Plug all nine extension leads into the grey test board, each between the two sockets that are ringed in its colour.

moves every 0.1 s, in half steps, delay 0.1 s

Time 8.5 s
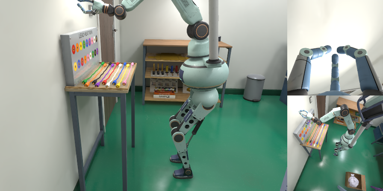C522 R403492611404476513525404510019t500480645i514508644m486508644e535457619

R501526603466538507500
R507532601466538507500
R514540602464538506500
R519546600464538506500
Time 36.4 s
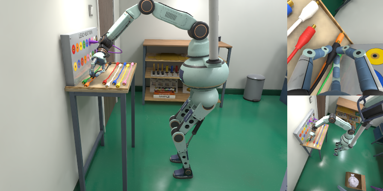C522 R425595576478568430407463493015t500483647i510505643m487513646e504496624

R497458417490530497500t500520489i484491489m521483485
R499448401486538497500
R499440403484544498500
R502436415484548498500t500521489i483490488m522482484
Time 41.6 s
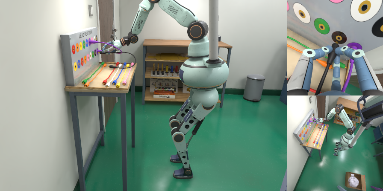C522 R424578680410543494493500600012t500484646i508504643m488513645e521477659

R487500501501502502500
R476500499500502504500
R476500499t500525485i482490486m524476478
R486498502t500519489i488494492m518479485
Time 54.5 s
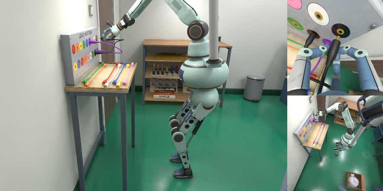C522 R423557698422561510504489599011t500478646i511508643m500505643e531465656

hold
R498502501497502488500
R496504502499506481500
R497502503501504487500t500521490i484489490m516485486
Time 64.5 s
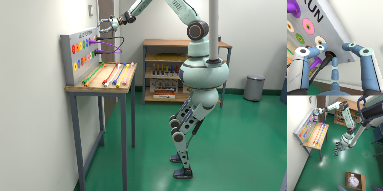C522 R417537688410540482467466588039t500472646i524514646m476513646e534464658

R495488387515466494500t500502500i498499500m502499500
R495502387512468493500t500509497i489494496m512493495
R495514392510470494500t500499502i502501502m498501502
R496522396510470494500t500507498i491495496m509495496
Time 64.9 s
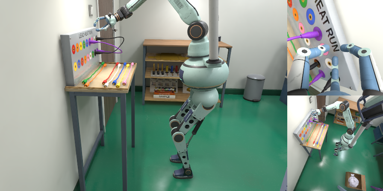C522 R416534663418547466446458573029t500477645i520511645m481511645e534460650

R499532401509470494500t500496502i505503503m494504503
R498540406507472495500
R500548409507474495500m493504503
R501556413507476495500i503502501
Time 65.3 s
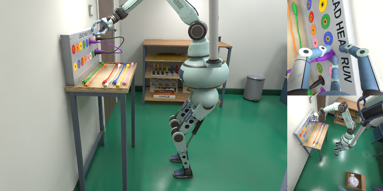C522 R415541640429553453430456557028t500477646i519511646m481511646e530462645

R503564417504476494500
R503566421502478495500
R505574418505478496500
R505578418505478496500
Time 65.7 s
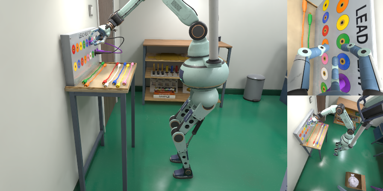C522 R416555621440557444420457542034t500475646i522513647m478512647e523468641

R506584420503478497500
R507586422502480495500
R507588422502480495500
R508586423503480497500
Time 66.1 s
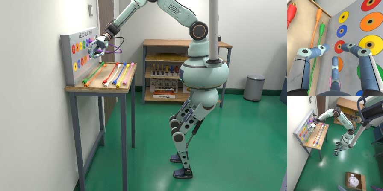C522 R418574603452561437413459527034t500475646i522513647m478512647e514479635

R508582430503482497500
R506572441501486497500
R504552457501490497500
R504534472502492499500
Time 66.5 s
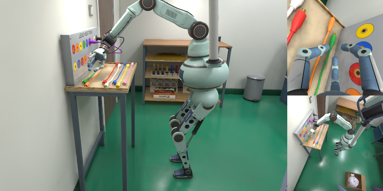C522 R419591588463563432409461514034t500475646i522513647m478512647e506492629

R502516488500496500500
hold
R500498500
hold
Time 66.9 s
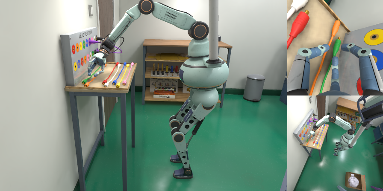C522 R420596584466564431408462511034t500475646i522513647m478512647e504496627

R497500497
R482508488
R468516474
R459520467
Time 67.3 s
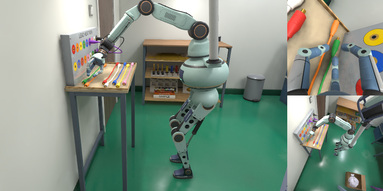C522 R417597582466564431408462510034t500475646i522513647m478512647e504497627

R459520469
R471522477
R484524487501502502500
R491522495
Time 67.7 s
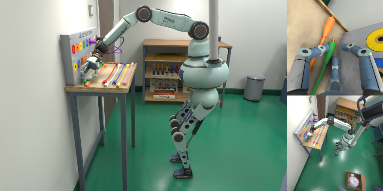C522 R410602576466564431408462510034t500475646i522513647m478512647e500507623

R497522499
R498514501
Rm499502500
Rt500498501
hold
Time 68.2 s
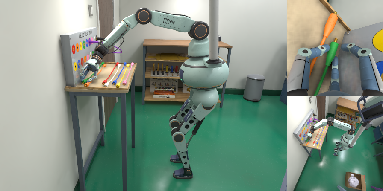C522 R410605576465564431408462511033t500476646i522513647m479512646e500511623

Ri495497500m503499501
R498510501m507496501
R498514501t500499501i495497500m504498501
R498516501i495497500m505497500
R498518501i495497500m500500499
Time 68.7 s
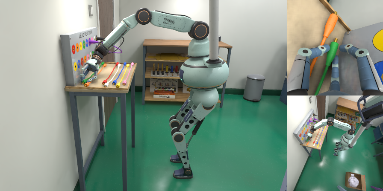C522 R410605576465563431408462511026t500477646i517510647m483510648e499511623

Ri495497500
Rt500497501i495497500m500499499
Ri495497499
Rt500501500i496497498m504496498
Rt500507498i489494493m511492494
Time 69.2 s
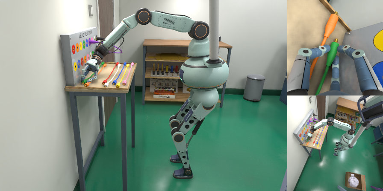C522 R410605576466563431408462511022t500478645i512507648m483511647e499511623

Rt500512496i482490489m518488490
Rt500513495i480488487m519488489
R496512502
R496500502
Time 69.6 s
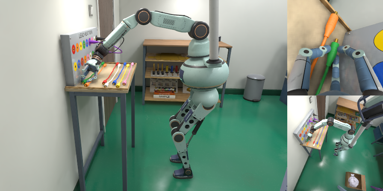C522 R410605575465563431408462511019t500480645i512508647m486511646e499511623

R498484501
R503468503
R511460506t500512495i488490491m512490493
R514460507t500510496i491491493m509492495
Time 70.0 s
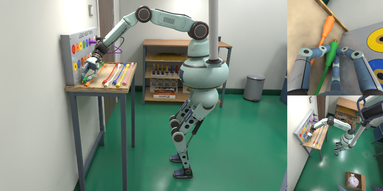C522 R410601576465564431408461511015t500478646i507507645m489509645e500508623

R513468505
R508480503
hold
hold
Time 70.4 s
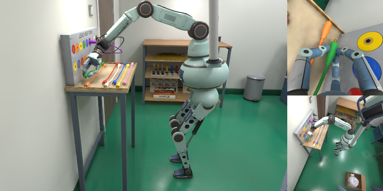C522 R412595577465564431408461511015t500477647i506507645m489509645e503501624

Rt500512495i491491494m510492494
Rt500514494i489490492m511491492
Rt500515493i487489491m513490491
Rt500516493i487489490m514489491
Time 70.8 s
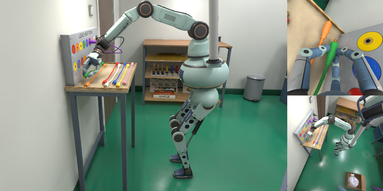C522 R412595577465564431408461511014t500477647i506507645m489509645e503500624

hold
hold
hold
hold
R502478484497508499500t500523488i480485483m520485484
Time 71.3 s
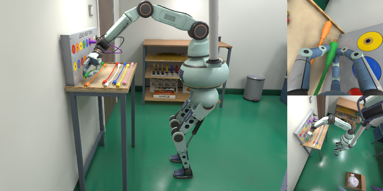C522 R412595577465564431408461511014t500477647i505507644m490508645e503501624

R504452466495516498500t500527485i477482479m524483480
R507428448492524497500i477482478
R507412437490530496500
R508404434488532496500i477481478
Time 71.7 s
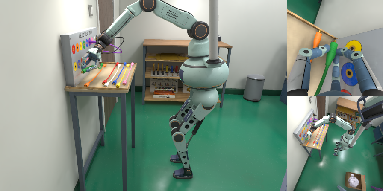C522 R413586570458562433410463523013t500478646i505507644m491508644e506492620

R509400436487536499500
R510400444484538498500
R510402455484538498500
R510414477484536498500
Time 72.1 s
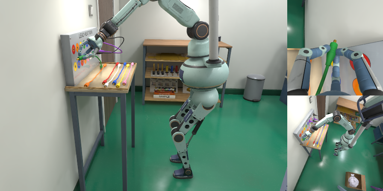C522 R414561556440555442421470553012t500478646i505507644m491509644e517476612

R513434505485534495500
R515450543483536494500
R519460574481542495500
R521476599483544494500
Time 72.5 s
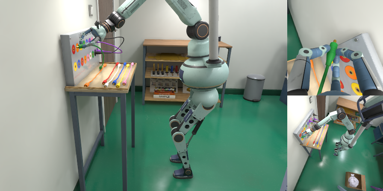C522 R417547560427550453438480576012t500478646i505507644m491509644e528465611

R521494610484542493500
R520508613485542495500
R520518617485544495500
R519524615487544499500
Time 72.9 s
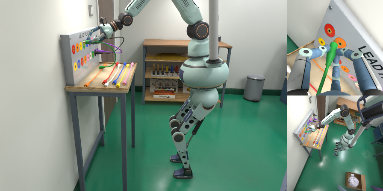C522 R422546585417549472465493593012t500478646i505507644m491509644e535457617

R517526612489544500500i478480478m522482481
R511528606491542499500
R503528592493538499500
R484520562496526500500
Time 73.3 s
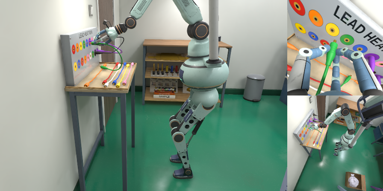C522 R425552608412548494494501600012t500478646i505507644m491509644e537455621

R469512536498516501500
R477506514t500524487i481481481m520483484
R493502503t500519491i486483487m514486490
hold
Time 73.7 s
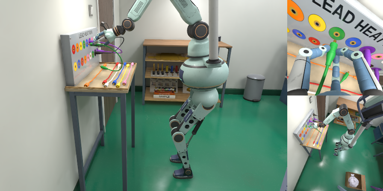C522 R421554616412548503504503600013t500478646i505507644m491508644e533458622

Rm514486489
hold
R496500500
R487500499499502498500
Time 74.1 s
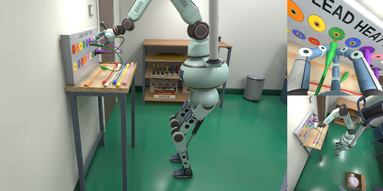C522 R421554616412548503505503600013t500477646i505506644m491508644e533458622

R476500499500502496500
R478502498500502494500
R482500499
R487498499
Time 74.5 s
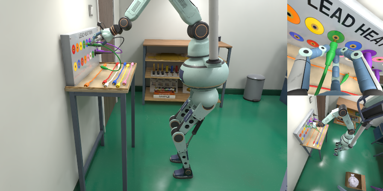C522 R417554615414550504506503600013t500477646i505506644m491508644e531460622

R490500502
R490504502
R490506502
R489504500
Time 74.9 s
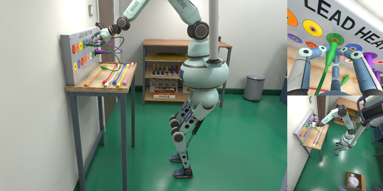C522 R414555616414550504506503600013t500477646i505506644m491508644e530461622

R489500500t500521490i487483487m514486489
R487500501t500522489i486482486m515485488
R487500501t500525487i483481483m518484485
R489500500t500527485i480480480m521482482
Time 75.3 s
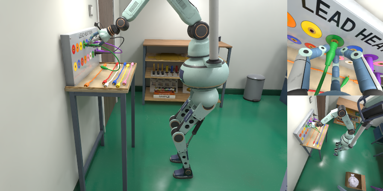C522 R412555616414550504506503600013t500477646i505506644m490508644e528462622

Rt500528485i479479479m522482481
hold
Ri480479479
hold
R487504501
R478504500
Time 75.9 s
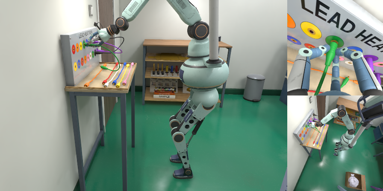C522 R412555616414550504506503600012t500477646i504506644m491508644e528462622

R475504502
R475506502
R477506501t500527486i477483479m525484480
R474508500
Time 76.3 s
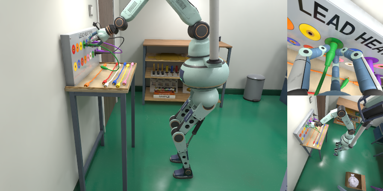C522 R410555616414550503506503600012t500478646i504506644m490508644e527463622

hold
hold
R489504500t500520490i482486485m519486486
R500500500t500507497i494495496m507495496
Rt500499500i501500500m499500500
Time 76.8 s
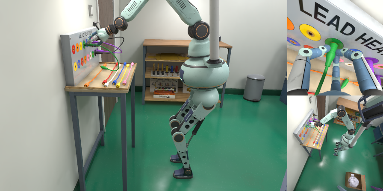C522 R410555615414550503506503600012t500478646i503507643m491509644e527463622

R499494503t500497500i502502500m497501500
R511472511t500495500i504503500m496502500
R527450519t500493500i515507502m490504501
R540446523502502499500t500495500i516505502m490503501
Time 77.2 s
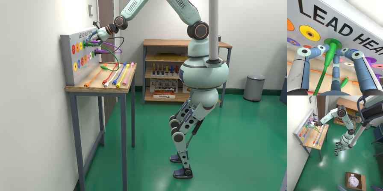C522 R411552616414550504506503600018t500475646i505509644m488510645e529461622

R545456527506502498500t500501501i514503503m492502502
R557482533514506497500
R571506542523510493500i504500501m498500501
R581526549530512488500
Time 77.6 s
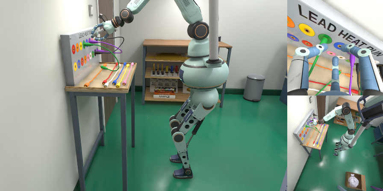C522 R422543623414551508508498600036t500472647i521513646m479513646e540453624

R581538549533514485500t500506500i495497500m505497500
R563548537531512481500t500506500i496498500m504498500
R541556522527510481500t500508497i490494496m510494496
R518568508521510483500t500505500i496498500m504498500
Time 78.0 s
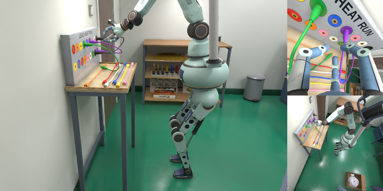C522 R438550633421555527515475596029t500478647i519511647m481512647e545450624

R501578502517510484500t500504500i497498500m503498500
R484584515510506487500i499499502m501499502
R474588532505504491500t500504501i497498501m503498501
R472586548t500507497i492495496m508495496
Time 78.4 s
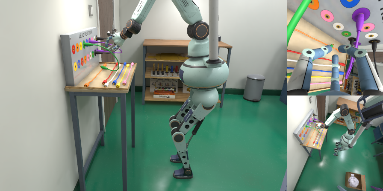C522 R439567635430560539517461591018t500483646i515509646m485509646e533458621

R471586555t500517491i480488487m520488487
R468584559t500500501i500500501m500500501
R469582556t500488503i512507504m489507504
R474570547t500484503i515509504m485509504
